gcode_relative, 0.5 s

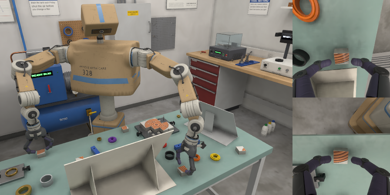R 452 -197 25, 0 0 -100, -62 79 0, 46, tips 0 -32 130, 0 31 130. L 428 541 27, 12 -18 -98, 82 57 0, 46, tips 0 31 130, 0 -31 131. Base. Camera 1182 542 728, -89 -20 -41, -22 98 -1

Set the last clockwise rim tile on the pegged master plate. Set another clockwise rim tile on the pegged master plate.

T1 G91 G1 X-0.4 Y0.2 Z-5.0 A0.0 B0.0 C0.0 S46.2
T2 G91 G1 X0.3 Y0.0 Z-5.1
